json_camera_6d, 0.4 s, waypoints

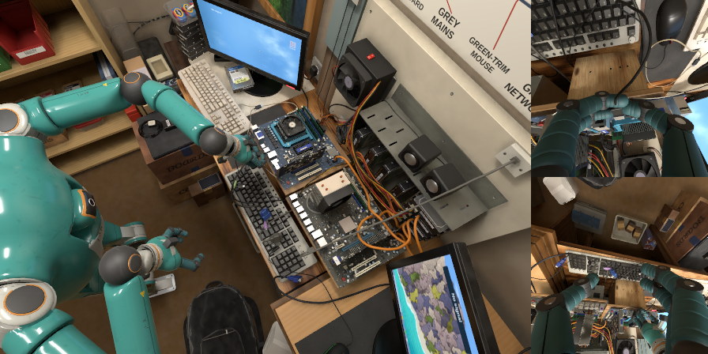R -201 187 752, 30 9 95, -72 -63 29, 58, tips 0 -38 146, 12 37 147, -12 37 147. L -21 -77 936, 49 6 87, -33 -91 25, 0, tips 0 10 130, 12 2 126, -12 -15 134. Base. Camera 1776, 2 -42 -91
{"right": {"position": [-0.201, 0.187, 0.752], "rotation": [-0.626, 0.770, 0.124, -0.720, -0.631, 0.290], "gripper": 0.058, "thumb": [0.000, -0.038, 0.146], "index": [0.012, 0.037, 0.147], "middle": [-0.012, 0.037, 0.147]}, "left": {"position": [-0.021, -0.077, 0.936], "rotation": [-0.812, 0.403, 0.423, -0.325, -0.913, 0.246], "gripper": 0.000, "thumb": [0.000, 0.010, 0.130], "index": [0.012, 0.002, 0.126], "middle": [-0.012, -0.015, 0.134]}, "base": [0.000, 0.000, 0.000]}

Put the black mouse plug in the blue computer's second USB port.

{"right": {"position": [-0.199, 0.187, 0.754], "rotation": [-0.627, 0.770, 0.121, -0.720, -0.631, 0.288], "gripper": 0.059, "thumb": [0.000, -0.038, 0.146], "index": [0.012, 0.037, 0.147], "middle": [-0.012, 0.037, 0.146]}, "left": {"position": [-0.018, -0.077, 0.938], "rotation": [-0.813, 0.401, 0.422, -0.323, -0.914, 0.246], "gripper": 0.000, "thumb": [0.000, -0.014, 0.109], "index": [0.012, 0.013, 0.118], "middle": [-0.012, 0.014, 0.114]}, "base": [0.000, 0.000, 0.000]}
